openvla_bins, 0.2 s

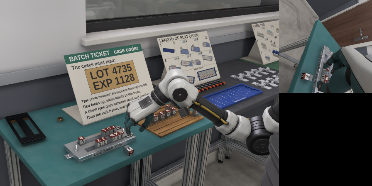R -14 126 1069, -22 70 68, -90 13 -42, 19, tips 15 23 124, 15 70 125, 6 43 74, -10 40 66, -21 39 60. Base. Camera 637, 5 -92 -38

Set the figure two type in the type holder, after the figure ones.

126 128 134 127 128 128 50 128 128 128 128 128 128 128 128 128 128 128 128 128 128 128 128 127 128
